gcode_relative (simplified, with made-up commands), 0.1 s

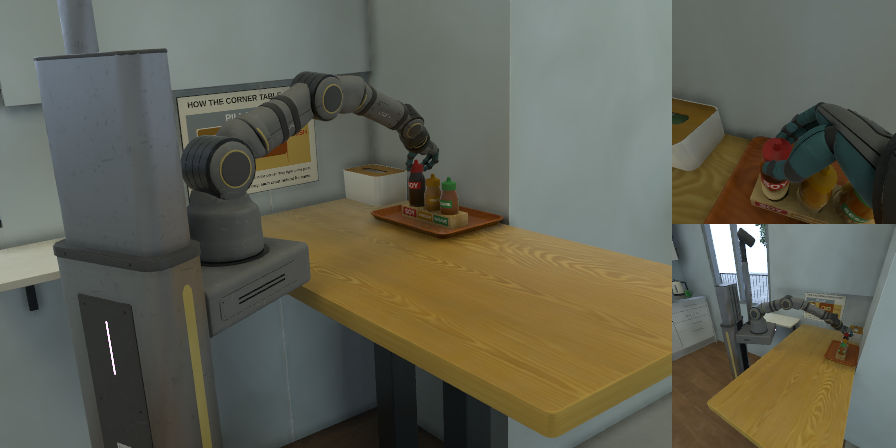R 753 -49 89, 34 54 -77, 84 -54 0, 29, tips 12 16 104, 17 57 105, 3 58 105. Base. Camera -800 -792 414, 81 52 -26, 53 -85 -6

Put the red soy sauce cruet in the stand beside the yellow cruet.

G91 G1 X-0.2 Y0.1 Z-2.8 A0.0 B0.0 C0.0 S13.9
